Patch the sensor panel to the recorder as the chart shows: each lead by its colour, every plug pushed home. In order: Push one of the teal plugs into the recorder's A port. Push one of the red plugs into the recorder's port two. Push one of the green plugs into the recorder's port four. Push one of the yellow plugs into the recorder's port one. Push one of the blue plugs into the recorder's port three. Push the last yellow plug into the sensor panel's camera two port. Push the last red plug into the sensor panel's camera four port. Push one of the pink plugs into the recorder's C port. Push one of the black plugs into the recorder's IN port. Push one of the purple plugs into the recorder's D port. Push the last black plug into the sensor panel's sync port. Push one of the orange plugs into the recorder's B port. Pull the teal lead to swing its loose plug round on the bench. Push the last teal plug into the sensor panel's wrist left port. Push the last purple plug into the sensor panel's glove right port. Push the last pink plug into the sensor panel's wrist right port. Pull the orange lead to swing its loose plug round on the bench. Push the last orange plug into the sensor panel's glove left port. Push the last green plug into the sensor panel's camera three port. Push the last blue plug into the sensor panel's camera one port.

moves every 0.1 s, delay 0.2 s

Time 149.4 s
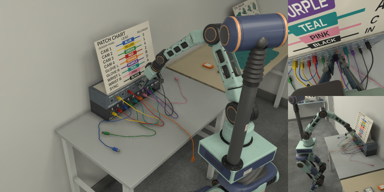C534 R500750642461585534567501574016e581638573

R500500501
R498500502
R497500503
R497500503
R497501503
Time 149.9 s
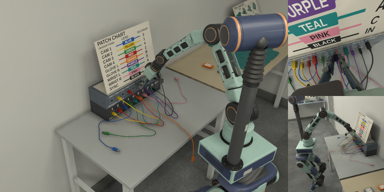C534 R500750643461585535567500574016e581638573

R496500503
R496500504
R495500505
R494500505501500501500
R493501506
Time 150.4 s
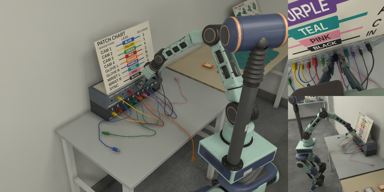C534 R499750644462586534567500574016e580639574

R492501507
R492500507
R492501507
hold
R493501507
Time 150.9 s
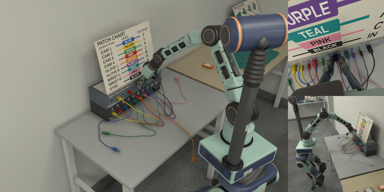C534 R497750645462586534567500574016e579640575

hold
hold
R497501503501500502515
R500501501501500502512
R502502499
R502500498
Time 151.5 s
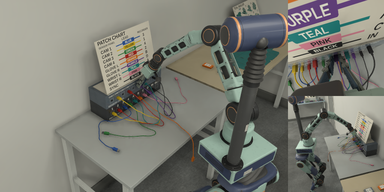C534 R497749645461586534567501574021e580640575

R502495497
R506490497
R515482497
R526477501500501500500
R538483514500504500500
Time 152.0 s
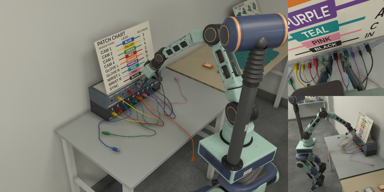C534 R499747644461585535567501574028e581638574

R547495528500506499500
R550504537499508499500
R548507539499510500500
R545510541499512500500
R542513544500512499500
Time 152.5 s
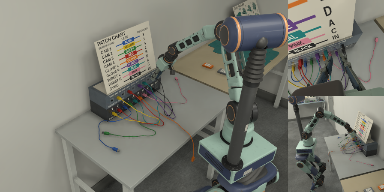C534 R522742656465586538575501567028e594634573

R537518546500513499500
R533523546500513499500
R530527547500513499500
R527528549500513500500
R524528550500512500500
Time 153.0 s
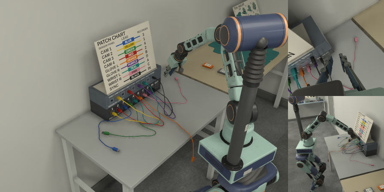C534 R543752680476586544588501548028e597642583

R523527551501511500500
R521526550501509499500
R519524547501508499500
R514520539501506500500
R510514528
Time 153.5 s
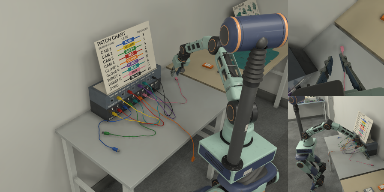C534 R556766707485587547596501529028e594664599

R505507515501501500500
hold
hold
hold
hold
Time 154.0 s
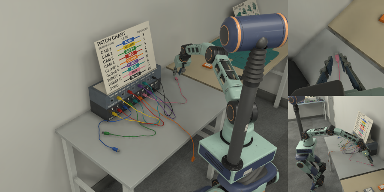C534 R559772717487587547597501525028e594680605

hold
R500505501500504500500
R500511501500507500500
R499517501501506500500
R500518501
R501516500500500500500
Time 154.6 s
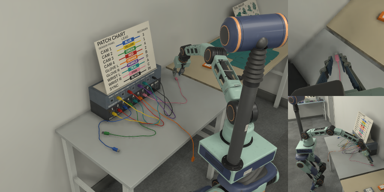C534 R559774717489587548598501520028e592681605

R500510500
R500506499
R500504500
hold
R500501500
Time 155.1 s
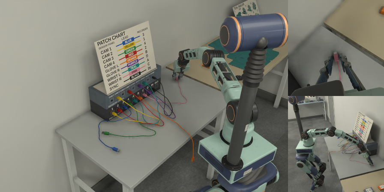C534 R559780717490587549598501518028e590685606

hold
hold
R500500500500500500495
R500499499500500500472
hold
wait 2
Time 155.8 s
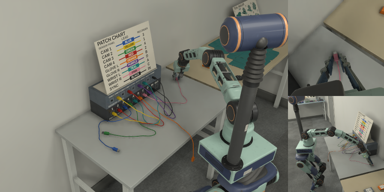C534 R559781717490587549598500518020e590685606

R500498500
R500488497
R499476493500499500500
R494465482500496500500
R488462471499493500500e509453484
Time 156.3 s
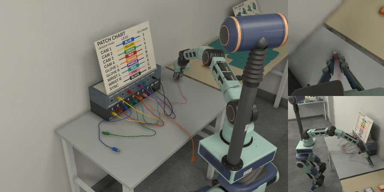C534 R559779716490587549598500518016e590683605

R481463462499490500500e510452480
R477468457499488499500e509455478
R474472453498486499500e509460477
R474473452498485500500
R474475451498484500500
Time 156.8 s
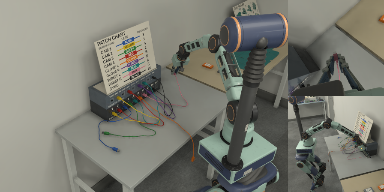C534 R552760700484586548595500532016e594659596

R473477451498484499500
R472480450498484499500
R471484448498485500500
R471491449498486500500
R469497452498487499500
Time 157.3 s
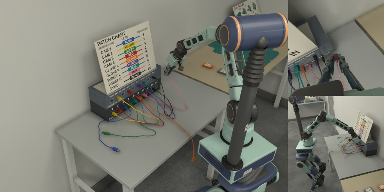C534 R539748677473587541583499555016e599641583

R465506469499490499500
R463513490499493500500
R470514506499496500500
R479509512
R489504508
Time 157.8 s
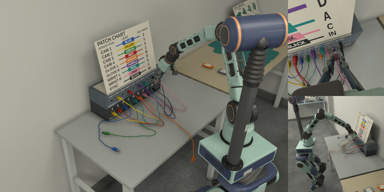C534 R520747655466588533569500573016e595638578

hold
hold
R501500500
hold
hold
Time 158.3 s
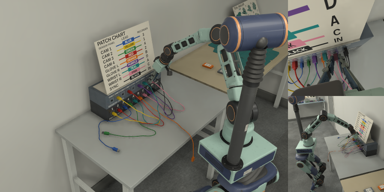C534 R514750659465588532568500574016e591642582

hold
hold
hold
hold
hold
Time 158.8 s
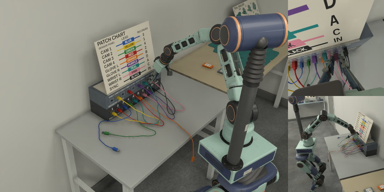C534 R515750659465588532568500574016e591642582

hold
R499500501
R499499502500499500500
R498500503
R497500504
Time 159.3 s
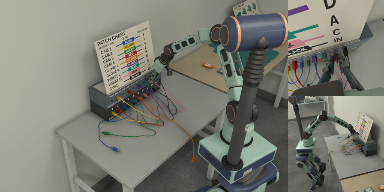C534 R514750659465588532568500574016e591642582

R495500503
R495499504500500501500
R495500505
R494500505
R493500506
